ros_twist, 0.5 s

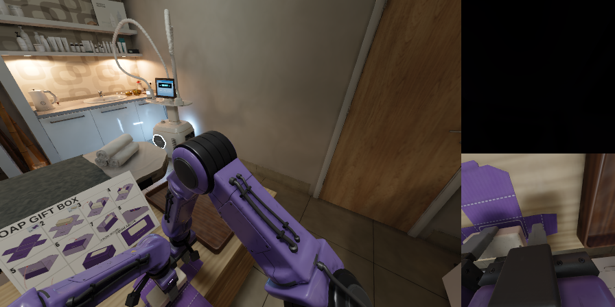R 471 -230 50, 0 0 -100, 8 -100 0, 0. L 444 -135 44, 0 0 -100, -100 -8 0, 60. Base. Camera 110 -69 709, 57 -66 -49, -76 -65 0

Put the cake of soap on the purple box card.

right_twist: {linear: {x: 0.035, y: -0.118, z: 0.019}, angular: {x: 0.00, y: 0.00, z: 0.00}}
right_gripper: {position: 0.000}
left_twist: {linear: {x: 0.001, y: 0.002, z: -0.041}, angular: {x: 0.00, y: 0.00, z: 0.00}}
left_gripper: {position: 0.050}
cmd_vel: {linear: {x: 0.000, y: 0.000}, angular: {z: 0.000}}
